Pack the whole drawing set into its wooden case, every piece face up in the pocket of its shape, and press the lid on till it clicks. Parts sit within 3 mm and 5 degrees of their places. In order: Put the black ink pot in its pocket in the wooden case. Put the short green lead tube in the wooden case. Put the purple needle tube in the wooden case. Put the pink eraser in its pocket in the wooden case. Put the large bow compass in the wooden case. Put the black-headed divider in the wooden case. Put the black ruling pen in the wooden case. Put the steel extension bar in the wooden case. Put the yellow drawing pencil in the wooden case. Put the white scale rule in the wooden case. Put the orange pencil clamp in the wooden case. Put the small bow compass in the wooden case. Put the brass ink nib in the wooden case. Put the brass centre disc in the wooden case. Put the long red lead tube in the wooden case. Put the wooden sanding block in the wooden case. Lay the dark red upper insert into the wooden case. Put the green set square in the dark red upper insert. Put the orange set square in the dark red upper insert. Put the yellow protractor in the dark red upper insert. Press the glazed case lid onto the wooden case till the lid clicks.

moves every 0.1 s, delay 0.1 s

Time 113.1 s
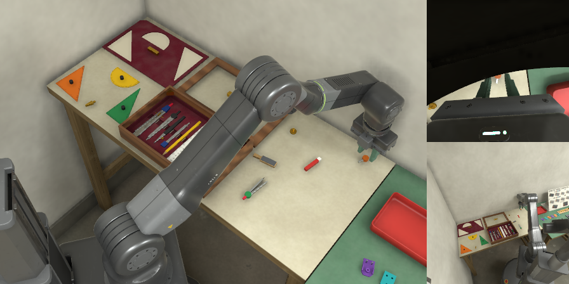C553 R611783453509599508565500424030e529681418

hold
R500502500500509500500
R500504500500517500500
R500507501500516500500
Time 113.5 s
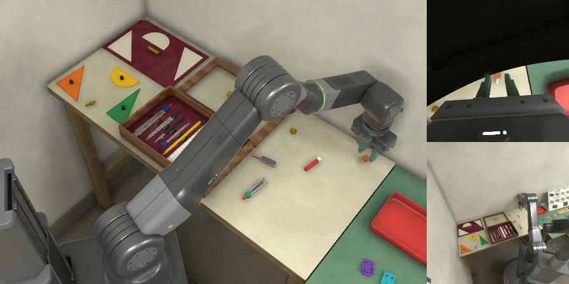C553 R611784453510599507557500418030e529681418

R500508500501511499500
R500507500500505499500
R499505499500502500470
R499503499
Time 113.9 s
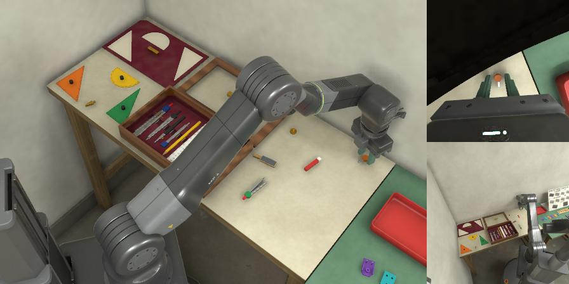C553 R611787454511599505546500411030e530682420

hold
hold
hold
hold
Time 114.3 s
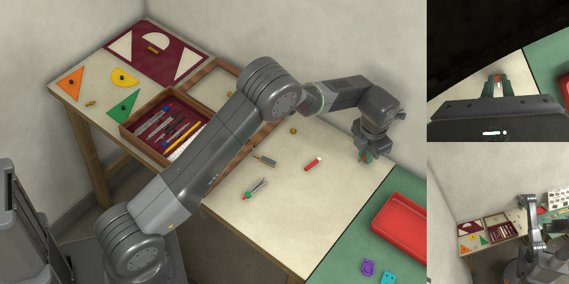C553 R611788453511599506545500411016e530683420

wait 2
R495492499500496500500
R489484499500492500500
R480479499500486500500
R472478498500479501500
R463480497499472501500
